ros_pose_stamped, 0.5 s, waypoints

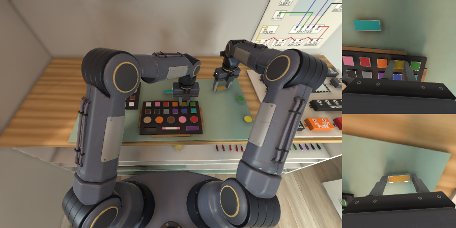R 598 -278 27, 0 0 -100, 25 -97 0, 68. L 490 -72 31, 0 0 -100, 0 -100 0, 25. Base. Head -1 56. Camera 44 -2 610, 55 -1 -83, -1 -100 0
right_pose: {position: {x: 0.5977, y: -0.2785, z: 0.0270}, orientation: {x: -0.992, y: -0.127, z: 0.001, w: 0.000}}
right_gripper: {position: 0.0680}
left_pose: {position: {x: 0.4896, y: -0.0724, z: 0.0314}, orientation: {x: -1.000, y: -0.001, z: 0.000, w: 0.001}}
left_gripper: {position: 0.0250}
base: {forward: 0.0000, left: 0.0000, turn_left: 0.000}
head: {pan: -0.014, tilt: 0.986}

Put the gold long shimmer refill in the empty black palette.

right_pose: {position: {x: 0.5977, y: -0.2786, z: 0.0278}, orientation: {x: -0.992, y: -0.127, z: 0.001, w: 0.000}}
right_gripper: {position: 0.0490}
left_pose: {position: {x: 0.4894, y: -0.0728, z: 0.0316}, orientation: {x: -1.000, y: -0.001, z: 0.000, w: 0.002}}
left_gripper: {position: 0.0400}
base: {forward: 0.0001, left: 0.0000, turn_left: 0.000}
